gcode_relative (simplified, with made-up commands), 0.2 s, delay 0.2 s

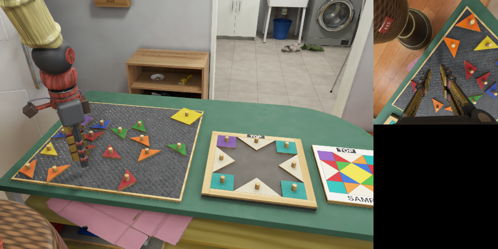R 424 6 929, 0 -2 -100, 73 68 -2, 26. Camera -114 -404 1430, 82 19 -55, 22 -98 -1

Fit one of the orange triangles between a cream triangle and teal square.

G91 G1 X-2.6 Y28.2 Z-5.2 A0.0 B-0.2 C-0.8 S26.1
